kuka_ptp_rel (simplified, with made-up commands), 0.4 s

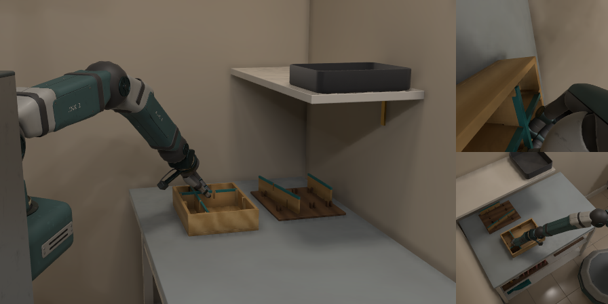R joints 12 74 54 -3 -50, 844 -188 853, 31 -54 -79, 90 43 6, 0, tips 15 39 124, 23 54 125, 6 54 125. Torso joints 673. Base. Camera -772 -508 1350, 96 15 -22, 16 -99 0

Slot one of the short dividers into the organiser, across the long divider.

PTP_REL {A1 -0.02, A2 0.06, A3 -0.05, A4 -0.01, A5 0.01}
GRIP(4.8)
SET_thumb({thumb_x -1.6, thumb_y -17.6, thumb_z 5.2})
SET_index({index_x 1.3, index_y 10.9, index_z 3.1})
SET_middle({middle_x 0.6, middle_y 10.5, middle_z 3.9})
